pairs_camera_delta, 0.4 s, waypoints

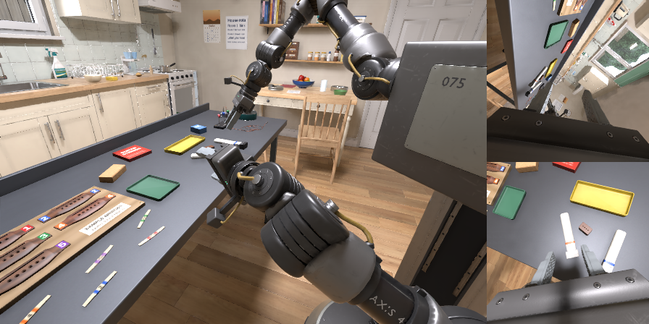R -55 -146 888, -53 80 29, -17 -44 88, 50. L -74 5 512, -58 -20 79, -41 -77 -49, 57. Camera 401, 2 -90 -44

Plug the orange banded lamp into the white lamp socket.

R: position x=+6 y=-16 z=-6 rotation rx=-0.1 ry=+0.0 rz=-0.1 | L: position x=+0 y=+0 z=+0 rotation rx=-0.1 ry=+0.0 rz=+0.0
